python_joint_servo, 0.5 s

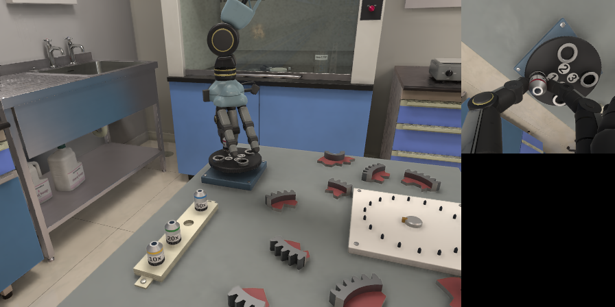R joints 45 70 26 90 -50 32 -115, 686 -310 94, 0 0 -100, -57 82 0, 24, tips 0 -26 176, 30 125 157, 0 22 177, -30 124 157. Torso joints 901. Camera 463 552 428, 22 -89 -39, -97 -23 -3
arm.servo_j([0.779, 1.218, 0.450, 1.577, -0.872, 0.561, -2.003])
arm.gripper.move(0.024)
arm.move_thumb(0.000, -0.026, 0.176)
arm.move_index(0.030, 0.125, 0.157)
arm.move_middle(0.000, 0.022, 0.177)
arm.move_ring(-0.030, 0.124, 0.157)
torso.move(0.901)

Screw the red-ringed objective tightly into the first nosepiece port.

arm.servo_j([0.637, 1.166, 0.244, 1.585, -0.530, 0.454, -1.187])
arm.gripper.move(0.010)
arm.move_thumb(0.000, -0.019, 0.175)
arm.move_index(0.030, 0.124, 0.157)
arm.move_middle(0.000, 0.016, 0.175)
